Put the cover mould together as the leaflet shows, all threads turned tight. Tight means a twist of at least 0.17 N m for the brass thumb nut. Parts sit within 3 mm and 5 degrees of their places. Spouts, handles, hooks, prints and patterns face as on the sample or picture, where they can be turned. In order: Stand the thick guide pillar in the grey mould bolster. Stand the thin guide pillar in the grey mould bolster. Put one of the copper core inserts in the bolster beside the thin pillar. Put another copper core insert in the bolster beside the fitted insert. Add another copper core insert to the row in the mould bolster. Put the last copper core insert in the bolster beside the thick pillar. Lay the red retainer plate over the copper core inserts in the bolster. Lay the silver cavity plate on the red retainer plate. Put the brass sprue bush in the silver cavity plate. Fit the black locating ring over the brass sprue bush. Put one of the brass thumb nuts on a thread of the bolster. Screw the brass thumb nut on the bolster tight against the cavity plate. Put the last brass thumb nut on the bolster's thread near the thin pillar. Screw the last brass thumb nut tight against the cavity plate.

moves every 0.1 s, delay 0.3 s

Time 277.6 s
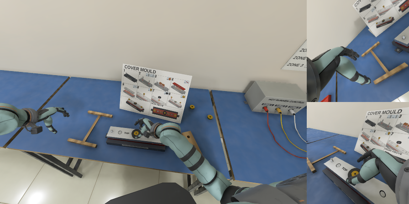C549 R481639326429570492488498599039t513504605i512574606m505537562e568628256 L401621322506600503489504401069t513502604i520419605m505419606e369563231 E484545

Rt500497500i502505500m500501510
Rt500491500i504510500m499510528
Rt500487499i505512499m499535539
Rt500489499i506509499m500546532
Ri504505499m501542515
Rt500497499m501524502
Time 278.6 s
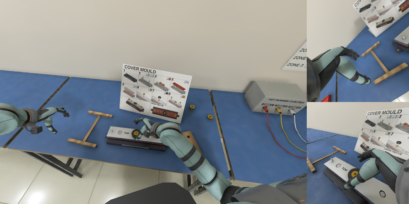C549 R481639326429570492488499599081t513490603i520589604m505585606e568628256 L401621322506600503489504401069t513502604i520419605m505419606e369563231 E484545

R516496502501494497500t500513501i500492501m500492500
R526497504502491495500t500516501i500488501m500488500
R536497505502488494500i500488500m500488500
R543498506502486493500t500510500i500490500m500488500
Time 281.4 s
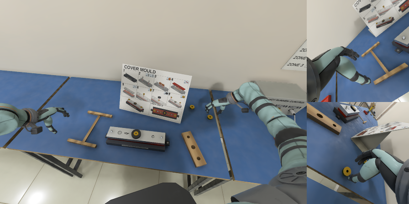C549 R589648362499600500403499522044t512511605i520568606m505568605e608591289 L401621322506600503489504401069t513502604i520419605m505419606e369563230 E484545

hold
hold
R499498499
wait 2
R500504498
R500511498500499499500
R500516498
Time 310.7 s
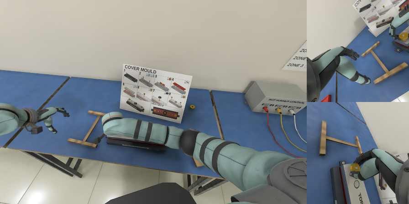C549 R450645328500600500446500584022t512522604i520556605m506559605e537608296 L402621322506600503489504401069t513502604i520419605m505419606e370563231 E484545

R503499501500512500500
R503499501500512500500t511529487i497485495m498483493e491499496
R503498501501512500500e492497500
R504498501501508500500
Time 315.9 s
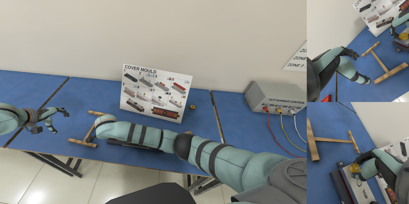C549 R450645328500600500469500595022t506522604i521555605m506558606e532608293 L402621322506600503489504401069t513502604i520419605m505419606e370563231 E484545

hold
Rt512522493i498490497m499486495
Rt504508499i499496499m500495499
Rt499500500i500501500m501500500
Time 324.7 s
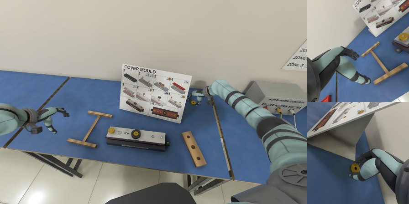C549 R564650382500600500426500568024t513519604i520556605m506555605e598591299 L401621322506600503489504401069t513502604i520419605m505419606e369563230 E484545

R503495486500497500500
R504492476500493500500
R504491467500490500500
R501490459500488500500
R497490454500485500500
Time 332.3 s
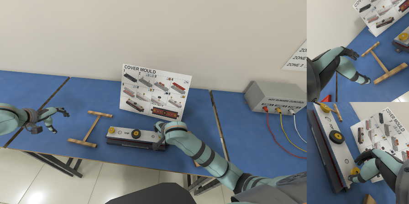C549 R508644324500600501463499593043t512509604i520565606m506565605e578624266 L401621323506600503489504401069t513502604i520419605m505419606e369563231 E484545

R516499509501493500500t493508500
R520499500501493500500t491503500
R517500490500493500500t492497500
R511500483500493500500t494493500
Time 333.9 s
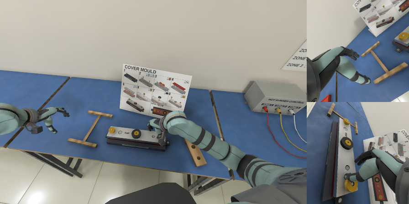C549 R504645328500600500428500570041t523511604i520565606m506565605e585617279 L401621323506600503489504401069t513502604i520419605m505419606e370563232 E484545

R511501481500493500500t491486502
R502501477500493500500t496481503
R492501481500492500500t502484502
R483500487500493501500t507490501
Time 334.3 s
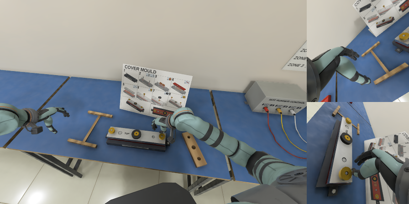C549 R510644328500600501421500562022t512530601i520565606m506565605e593613278 L402621322506600503489503401069t513502604i520419605m505419606e369563230 E484545

R481499497500493501500t508496501
R483499505500493500500t509502501
R488499512500493500500t506509500
R496499516500493500500t501514500
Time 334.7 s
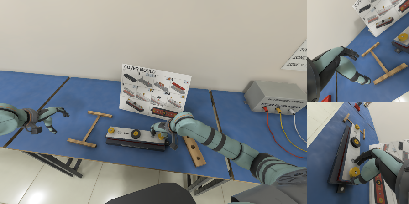C549 R507645321500600501415500553046t505506604i520565606m506565605e592613278 L401620322506600503489504401069t513502604i520419605m505419606e369563231 E484545

R506499515500493500500t496517500
R514499512500493500500t492513500
R520500506500492501500t488505500
R521501497501492501500t488496501
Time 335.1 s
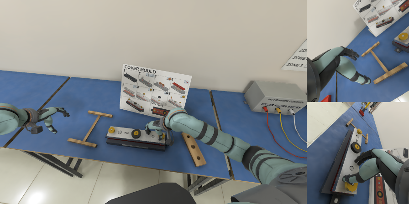C549 R502645325500600500410500544047t525505604i520565606m506565605e589611285 L401621323506600503489504401069t513502604i520419605m505419606e369563232 E484545

R517502486501492500500t487488502
R511502479500493499500t490481504
R500502477499493500500t497477504
R490501480500493500500t506481503
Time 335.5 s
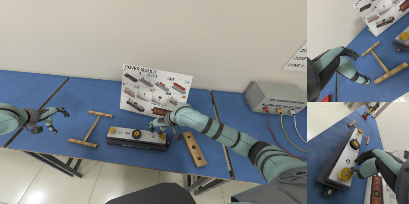C549 R508645327500600501406499534020t516532600i520565606m506565605e595607285 L402621322506600503489504401069t513502604i520419605m505419606e370563230 E484545

R483500489500493500500t509491502
R481499499499493500500t512499502
R484499508500493501500t511507501
R490499513500493501500t506515501
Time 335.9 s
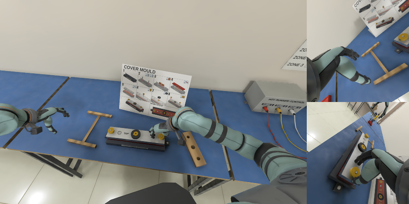C549 R509645320500600501403500525041t500511603i520565606m506565605e596607284 L401620322506600503489504401069t513502604i520419605m505419606e368563230 E484545

R499499516500493500500t497520500
R508500516500493500500t493521500
R515500512501492501500t487518500
R519500506501491500500t482509501e511495497
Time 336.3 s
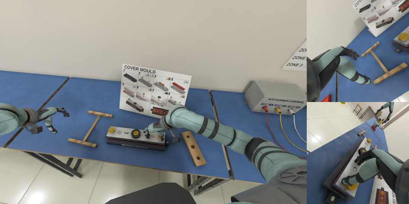C549 R502645322500600500401500514054t525498604i520565606m506565605e591607290 L401621323506600503489504401069t513502604i520419605m505419606e369563232 E484545

R519501499501491500500t478501502
R516501492501492500500t475493503
R508500488500492500500t475484504
R500500487500492500500t477477505
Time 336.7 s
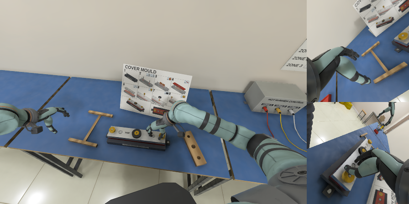C549 R506645325500600500400500505028t535524601i520565606m506565605e594604292 L402621323506600503489504401069t513502604i520419605m505419606e370563232 E484545

R493501492500492500500t474476502
R489501495500492499500t476479499
R494501494501492500500t478485497
R504500494501492500500t480490497
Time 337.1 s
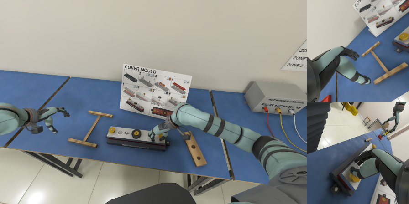C549 R508645318500600500400500493024t518528602i520565606m506565605e596604289 L402621323506600503489504401069t513502604i520419605m505419606e369563232 E484545

R516499502500493500500t484494497
R523499512500493500500t488496498
R517499518500492500500t491499498
R507499518500492500500t504504501
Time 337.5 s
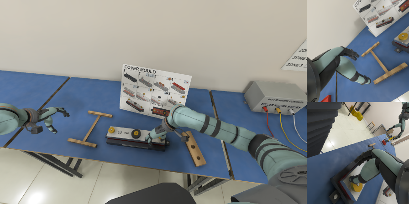C549 R506646315500600501402501482042t507510604i520565606m506565605e594604291 L401621323506600503489504401069t513502604i520419605m505419606e369563232 E484545

R502498511t514507502
Rt515507502
Rt510505501
Rt505503500
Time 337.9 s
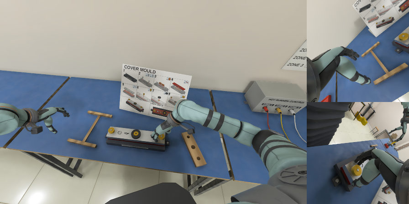C549 R512646320500600500404500473046t496506602i520565606m506565605e596600293 L401621322506600503489504401069t513502604i520419605m505419606e369563231 E484545

hold
Rt501501500
R497499494
R492499485
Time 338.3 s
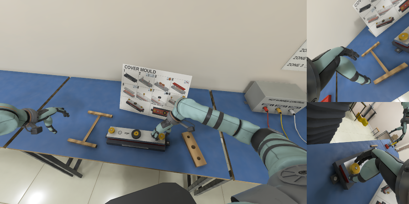C549 R512646322500600501404501470039t512513604i520565606m506565605e596599294 L401621322506600503489504401069t513502604i520419605m505419606e369563231 E484545

R494499484500500501500
R503498491
R508498502t501504500
R505499513e497500503
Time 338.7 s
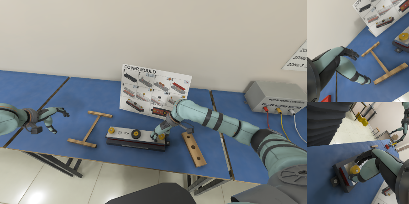C549 R510646319501600501404501471040t512512604i520565606m506565605e595600293 L401621322506600503489504401069t513502604i520419605m505419606e369563230 E484545

R502499514t500501500
R501499507
hold
hold
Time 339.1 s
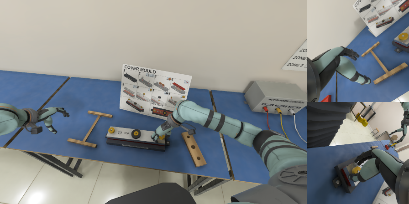C549 R512646320500600500404500470038t513514604i520565606m506565605e596600292 L401621322506600503489504401069t513502604i520419605m505419606e369563231 E484545

hold
hold
R500498499
R501497499t500503500i500496500m500497500
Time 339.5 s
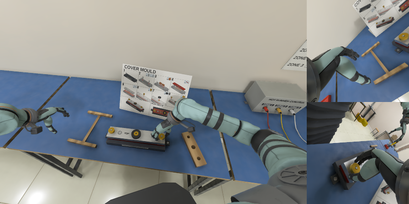C549 R512646321500600500404500470037t513515604i520565606m506565605e596600293 L401621322506600503489504401069t513502604i520419605m505419606e369563230 E484545

Rt500505500i500494500m500495500
Ri500494500
Rt500504500i500494500m500495500
Rt500504500i500494500m500495500
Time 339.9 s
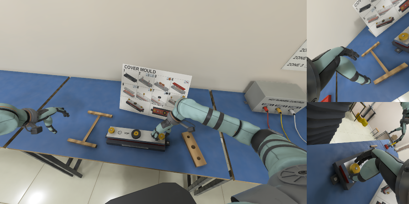C549 R512645321500600501404500470036t513515604i520564606m506564605e596600293 L401621322506600503489504401069t513502604i520419605m505419606e369563231 E484545

Rt500499500i500496500m500498500
Rt500505499i499497499
Rt501510497i499495498m499496498
R501499500500501500500t501515497i499494498m499494498
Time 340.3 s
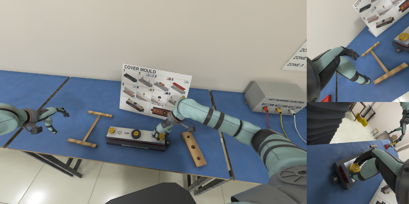C549 R512645321500600501404500470026t513519605i520557606m506559606e596600293 L401621322506600503489504401069t513502604i520419605m505419606e369563231 E484545

R501499500500508500500
R500498500500515500500i499492498m500494498
R500498499500518500500t501513497
R500499499500519500500
R500499500500519500500
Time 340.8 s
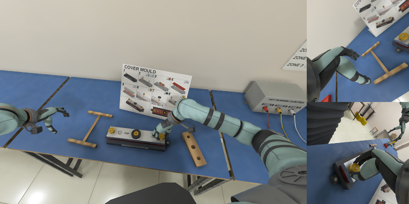C549 R512645321500600500403500476024t513521604i520557605m505558605e597600292 L401621322506600503489504401069t513502604i520419605m505419606e369563231 E484545

R500499500500518500500e502508487
R500499499500518500500
R501499499500519500500
R501499500501519500500
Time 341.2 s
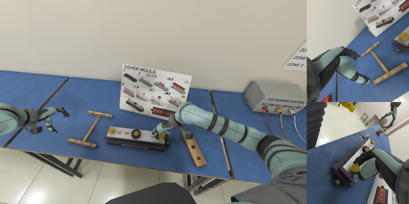C549 R512645321500600500400500504024t512521605i521556605m505558605e599602288 L401621322506600503489504401069t513502604i520419605m505419606e369563231 E484545

R500499500501518500500
R500498499500518500500
R501498500500518500500
R501499500500518500500e491516485
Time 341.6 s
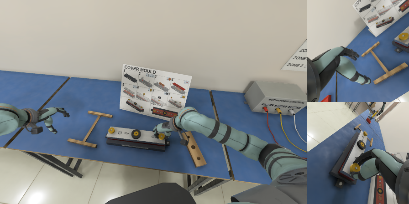C549 R512646322500600500405500532024t512521605i521556605m505558605e599606282 L401621322506600503489504401069t513502604i520419605m505419606e369563231 E484545

R500499499500519500500
R500499499501519500500
R501499500501518500500
R501498500500518500500
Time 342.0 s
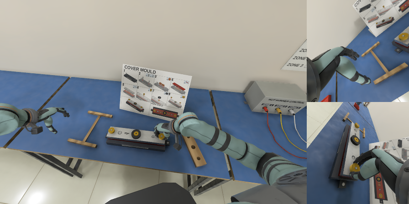C549 R512645322500600500418500558024t513521605i521556605m505558605e597611276 L401621322506600503489504401069t513502604i520419605m505419606e369563231 E484545

R501499499500517500500
R501499499500511500500
hold
hold
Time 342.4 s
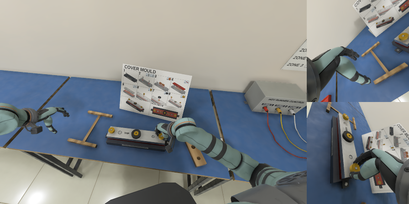C549 R512645322500600500438500579024t512521605i521556605m505558605e591618270 L401621322506600503489504401069t513502604i520419605m505419606e369563231 E484545

hold
hold
R501498500501507500500t502517495i498491497m500492497
R501498500500514500500t504526490i497486495m499488495
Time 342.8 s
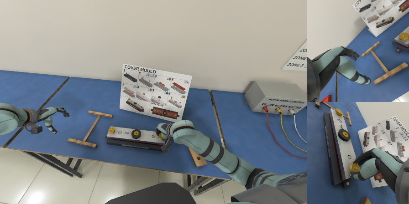C549 R512645321500600500446500584024t512521605i521556605m505558605e588620268 L401621322506600503489504401069t513502604i520419605m505419606e369563231 E484545

R501499499500516500500t504530488i497484495m499486495
R501499500501517500500t504530488i497483495m499485495
R501498500500517500500i498483494
R501498500500516500500t503524492i498486496m500489496
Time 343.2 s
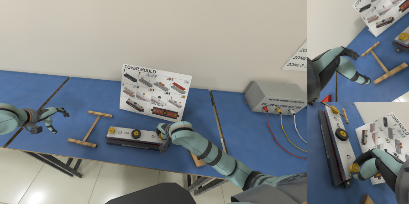C549 R512645321500600500455500589023t513521604i520556605m505558605e585622265 L401621322506600503489504401069t513502604i520419605m505419606e369563231 E484545

R501499500500516500500t502522493i498487496m501490496
R501499499500517500500
R501499499500517500500t503524492e478505491
R501499499500516500500t503522492e483503497
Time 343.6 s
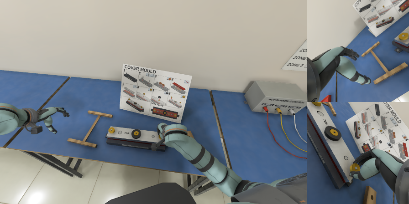C549 R512645322500600500479500598022t513521605i521555606m504557605e576626259 L401621322506600503489504401069t513502604i520419605m505419606e369563231 E484545

R501499499500516500500t505525491i497486496m499488496e486501500
R502499499500517500500t506528490i497485495m499486495e485501501
R502498499500517499500t507530488i497483494m499485494e484501500
R502499499500516499500
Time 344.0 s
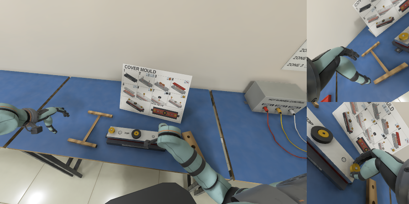C549 R512645322499600500505500600023t511521604i521555606m506558605e567628256 L401621322506600503489504401069t513502604i520419605m505419606e369563231 E484545

R502499499500514500500
R502498499500512500500
R502499499500511500500
R502499499500511500500t509530488
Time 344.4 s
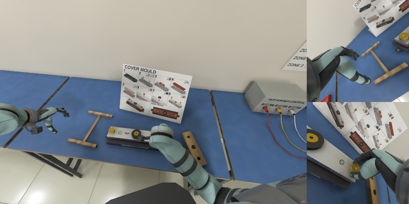C549 R512645321500600500530500595022t510522604i521555606m506558605e560629255 L401621322506600503489504401069t513502604i520419605m505419606e370563231 E484545

R502498499500511500500e489499501
R502499499500511500500t511530488e492499505
R503499499500511500500e491499504
R503498498500511500500e490499503
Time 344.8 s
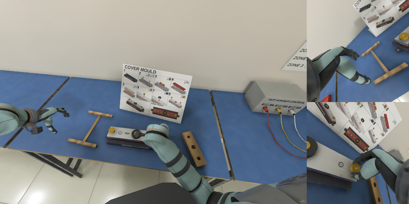C549 R512645322500600500546500589022t508522604i521555606m506558605e552629252 L402621322506600503489504401069t513502604i520419605m505419606e370563231 E484545

R502499499500512500500t513530487m498484493e490498503
R502499499500511500500
R502498498500507500500e493499502
hold
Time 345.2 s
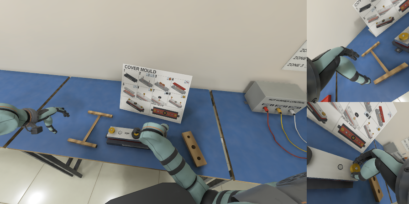C549 R512645321500600500560500580022t508522604i522555606m506558605e549628253 L402621322506600503489504401069t513502604i520419605m505419606e370563231 E484545

Rt514530487i496483493
hold
Rt511524492i497487496m500488496
Rt503508498i498495499m500496499
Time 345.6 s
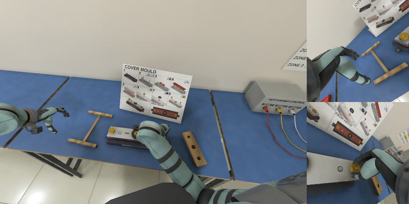C549 R512645321500600501568499574021t509522604i522555606m505558605e546628254 L402621322506600503489504401069t513502604i520419605m505419606e370563231 E484545

Rt499500500i499500500m500501500
R502499499t499499500i500501500m500501500
Rt500498500i500501500m500502500
Rt500498500i500502500m500502500
